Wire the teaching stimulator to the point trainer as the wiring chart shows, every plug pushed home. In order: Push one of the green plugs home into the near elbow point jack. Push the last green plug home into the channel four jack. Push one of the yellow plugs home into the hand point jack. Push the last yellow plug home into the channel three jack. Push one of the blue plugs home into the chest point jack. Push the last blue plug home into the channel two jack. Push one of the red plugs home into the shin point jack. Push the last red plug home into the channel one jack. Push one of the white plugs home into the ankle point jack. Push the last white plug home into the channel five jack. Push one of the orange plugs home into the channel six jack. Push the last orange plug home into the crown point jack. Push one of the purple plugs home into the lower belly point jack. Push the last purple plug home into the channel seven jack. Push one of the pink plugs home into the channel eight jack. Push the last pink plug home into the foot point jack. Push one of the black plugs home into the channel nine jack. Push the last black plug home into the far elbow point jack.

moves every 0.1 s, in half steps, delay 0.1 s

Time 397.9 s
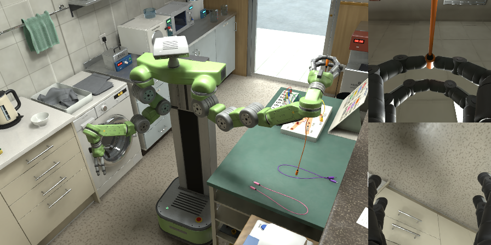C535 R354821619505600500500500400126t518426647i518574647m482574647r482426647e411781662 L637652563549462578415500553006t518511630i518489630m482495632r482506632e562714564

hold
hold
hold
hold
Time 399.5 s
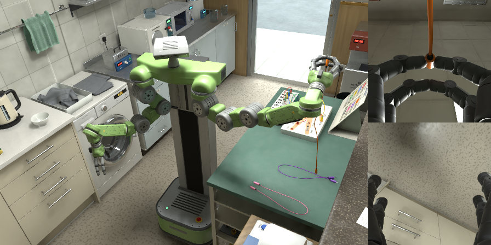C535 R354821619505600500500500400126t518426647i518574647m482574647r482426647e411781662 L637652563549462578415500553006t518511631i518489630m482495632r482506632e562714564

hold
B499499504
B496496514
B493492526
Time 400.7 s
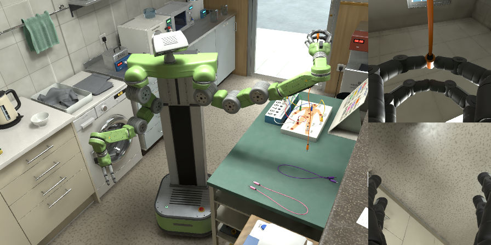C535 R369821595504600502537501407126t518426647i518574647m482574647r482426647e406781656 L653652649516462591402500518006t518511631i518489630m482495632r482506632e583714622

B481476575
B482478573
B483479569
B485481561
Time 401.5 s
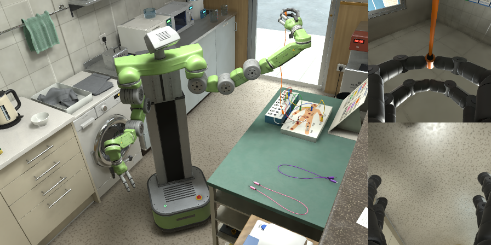C535 R391821579503600503568500427126t518426647i518574647m482574647r482426647e404781649 L637652731483462591402500481006t518511631i518489630m482495632r482506632e581714681

B497497512
hold
hold
hold
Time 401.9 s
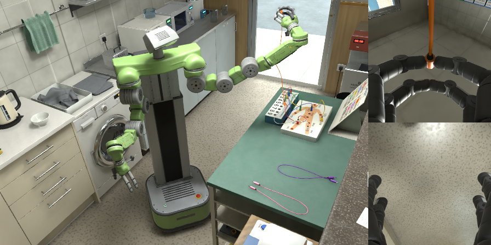C535 R392821579503600504569501428126t518426647i518574647m482574647r482426647e404781649 L635652735481462591402500479006t518511631i518489630m482495632r482506632e580714684

hold
Li501507496
hold
hold
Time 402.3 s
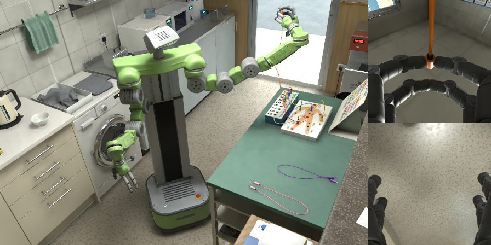C535 R392821579503600503569500428126t518426647i518574647m482574647r482426647e404781649 L635652735481462591402500479006t518511631i518489630m482495632r482506632e580714684

hold
hold
hold
hold
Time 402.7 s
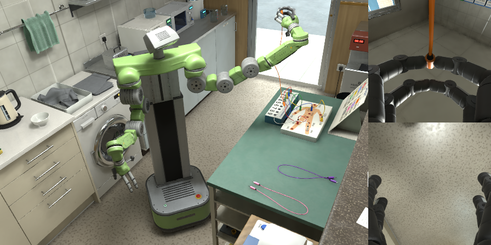C535 R392821579503600504569500428126t518426647i518574647m482574647r482426647e404781649 L635652735481462591402500479006t518511631i518489630m482495632r482506632e580714684

L482500467i501507496
L469502430i501507496
L464502410t500495498i501508496m500511493r500489494
L461502402t500494497i501509495m500513492r500488493
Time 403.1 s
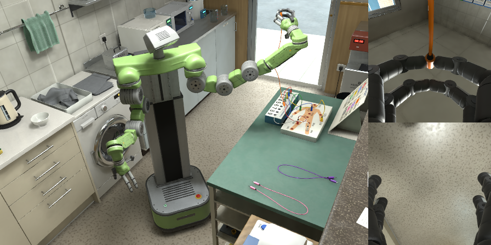C535 R392821579503600504569501428126t518426647i518574647m482574647r482426647e404781649 L629653720482462591402500480006t518511631i518489630m482495632r482506632e578719677

L459504402t500493496i501511494m500514491r500486492
L459504404t500492495i501512492m500516489r500485490
L459504404t500491494i501514491m500517488r500483489
L457504402t500490494i501515490m500519487r500482488
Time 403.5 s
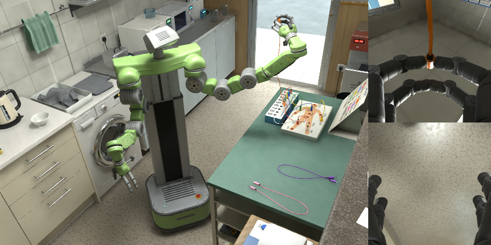C535 R392821579503600503569500428126t518426647i518574647m482574647r482426647e404781649 L622654700482462591402499480006t518511630i518489630m482495632r482506631e575723664

L457506402i501515490
L459506402i501515490
L459506402i501515490
L459508404
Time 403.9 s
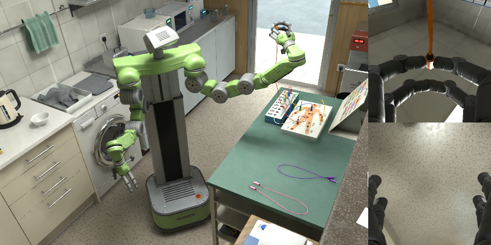C535 R392821579503600504569501428126t518426647i518574647m482574647r482426647e404781649 L614656678482462591402499480006t518511630i518489630m482496632r482506631e570724652

L459508404
L459508404
L459510404
L459512404500500500500
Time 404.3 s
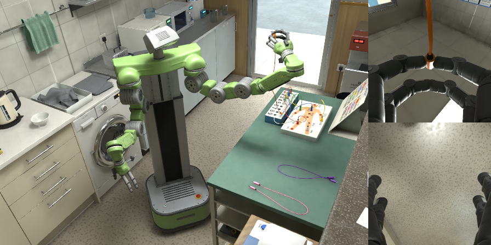C535 R392821579503600503569500428126t518426647i518574647m482574647r482426647e404781649 L605658656482462591402500480006t518511630i518489630m482496632r482506631e565723640

L459516406502508500500
L457520408502516498500
L460528412502524498500
L466532426502530500500t500492495i501514492m500517489r500484490
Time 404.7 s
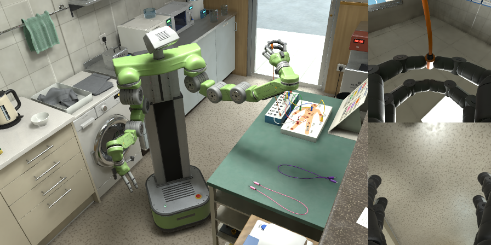C535 R392821579503600503569501428126t518426647i518574647m482574647r482426647e404781649 L597663635492461592400500492006t518511631i518489630m482496632r482506631e557724628

L484538463502534500500t500495497i501510494m500513492r500488493
Re500498498 L502540504502536500500t500496498i501507496m500510494r500490495e462570504
L520540543500536500500i501507496
L534536572500534500500t500495497i501509495m500512493r500488493
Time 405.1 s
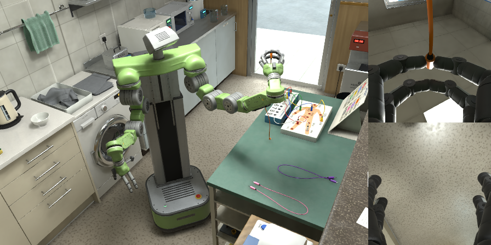C535 R392821579503600504569501428126t518426647i518574647m482574647r482426647e404781650 L598672633518460590402500519006t518511631i518489630m482495632r482506632e548740629

L542532588500532500500t500494496i501510494m500514491r500487492
L545528592498528500500t501493496i501512493m500515490r500485491
L547524592498526500500t501492495i501513492m500517489r500484490
L547522592498524502500t500491494i501515490m500518487r500483488
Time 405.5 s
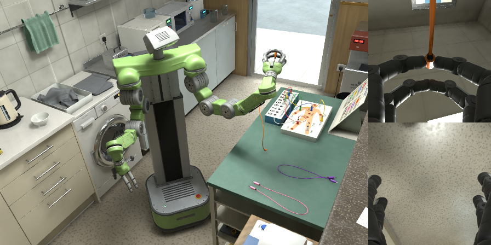C535 R392821579503600504569500428126t518426647i518574647m482574647r482426647e404781649 L609678652537460584409500541006t519511631i518489630m482495632r482505632e547755642

L549520595496522502500t500490494i501515490m500519487r500482488
L551518595496520502500i501515490
L553518593498512500500i501515490
L552520587498504500500
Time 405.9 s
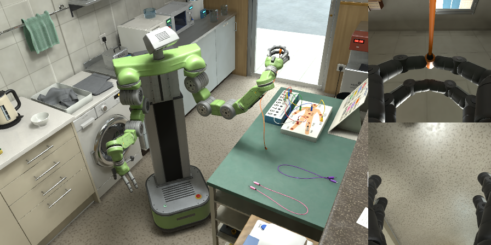C535 R392821579503600504569500428126t518426647i518574647m482574647r482426647e404781649 L621683672549462578415500553006t519511631i518489630m482496632r482505632e548763655

L533530556
L511538521
L498526502t500492495i501513492m500516489r500484490
L496508500500500500500t500495497i501509495m500512493r500489493
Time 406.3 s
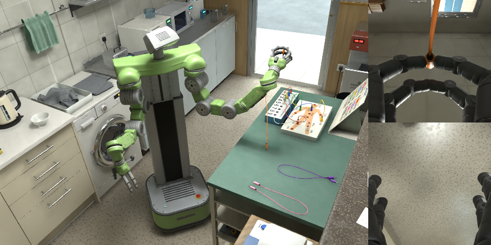C535 R392821579503600504569500428126t518426647i518574647m482574647r482426647e404781649 L626690679549462578415500553006t519511631i518489630m482495632r482505632e549767659

Lt500496498i501507496m500510494r500490495
Li501507496
Li501507496r500490494
Li501507496
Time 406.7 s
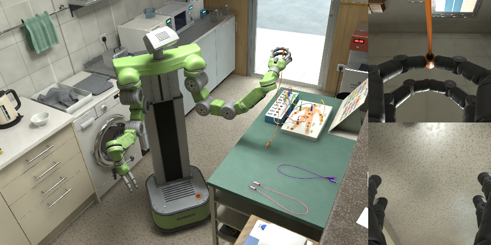C535 R392821579503600503569500428126t518426647i518574647m482574647r482426647e404781649 L626690679549462578415500553006t519511631i518489630m482495632r482506632e549768659

L500498502i501507496
L500498502i502507496
Li502507496
Li502507496
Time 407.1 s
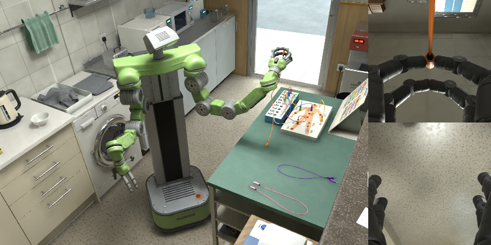C535 R392821579503600504569500428126t518426647i518574647m482574647r482426647e404781649 L626690679549462578415500553006t519511631i518489630m482495632r482506632e549767659

Li502507496
L498498502i502507496
Lt500495497i502507496
L506496504490508496500i502507496
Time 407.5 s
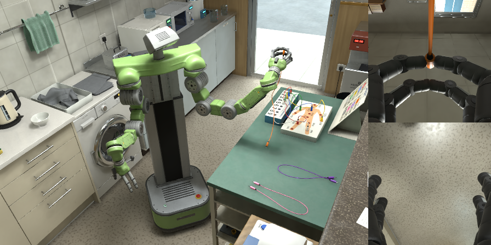C535 R392821579503600504569500428126t518426647i518574647m482574647r482426647e404781649 L626690679549462578415500553006t519511631i518489630m482495632r482506632e549767659

L514496509479516489500i502507496
L517498513473520487500i502507496
L521502515473520487500i502508496m500511493r500489494
L521504517471518485500t500494497i502509495m500513492r500488493
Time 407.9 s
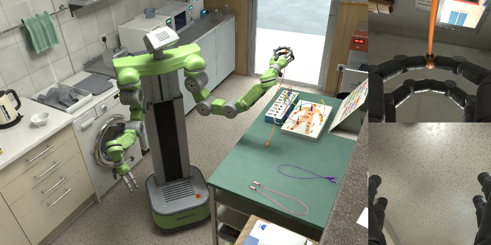C535 R392821579503600504569500428126t518426647i518574647m482574647r482426647e404781649 L631690681558473577425521563006t519511631i518489630m482495632r482506632e551765659

L523508517471518487500t500495497i502508496m500511493r500489494
L523512517471518487500i502507496
L521514521469516486500i502508495m500512492r500489493
L523518523469514486500i502508495
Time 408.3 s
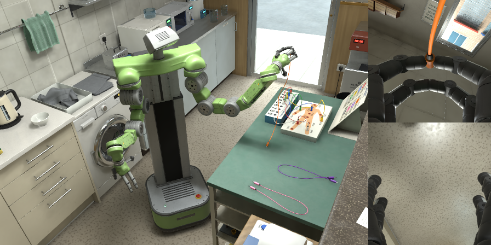C535 R392821579503600504569500428126t518426647i518574647m482574647r482426647e404781649 L637693684564483575435541565006t519511631i518489630m482495632r482506632e554763661

L523522523469514488500i502508495
L523526525469514488500i502508496m500512493
L521530525467512488500i502508495
L521532527467512488500t499493496i502510494m500514491r500487492
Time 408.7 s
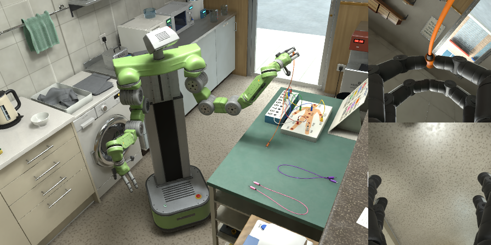C535 R392821579503600504569500428126t518426647i518574647m482574647r482426647e404781649 L642700689570494571446561558006t519511631i518489630m482495632r482506632e556764665

L521534527467510488500t499492495i502511493m500515490r500485491
L521538527467510488500t500493495i502511494r500486491
L519540527464508490500t500495496i502508495m500512492r500489493
L519540529464508490500t500495497i502508496m500512493
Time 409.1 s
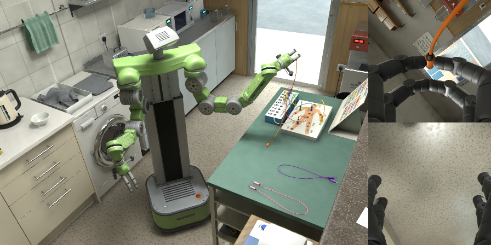C535 R392821579503600504569500428126t518426647i518574647m482574647r482426647e404781649 L648709695575506566456579543006t518511631i518489630m482495632r482506632e557766670

L517544529464508490500i502508496
L515546529464506490500i502508496
L515546529464504492500i502507496m500511493r500489494
L515550529464504492500i502507496r500490494
